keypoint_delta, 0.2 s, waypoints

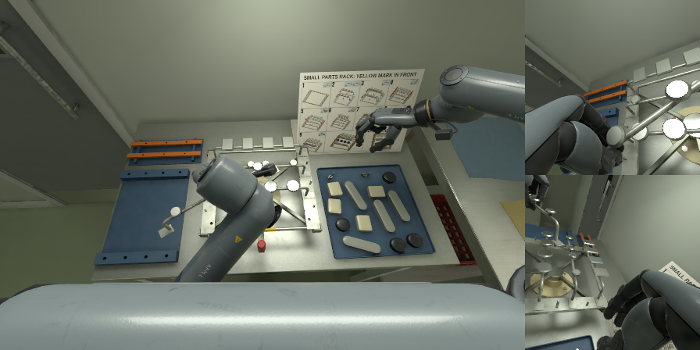R 298 523 403, -22 97 -14, -81 -10 58, 22, tips 17 27 124, 25 66 125, 6 66 124, -13 40 67. L -101 515 247, 1 100 -8, 58 -7 -81, 0, tips 17 -43 122, 24 -53 124, 6 -51 123, -14 -43 57. Base. Head 0 60. Camera 753, 0 87 50, 100 0 0

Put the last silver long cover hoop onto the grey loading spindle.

R500500500497499503504500498t500500500i500500500m500499500r500500500 L547512492493499492498500504t502486495i499510496m500505497r500500500 B500500500 E500500
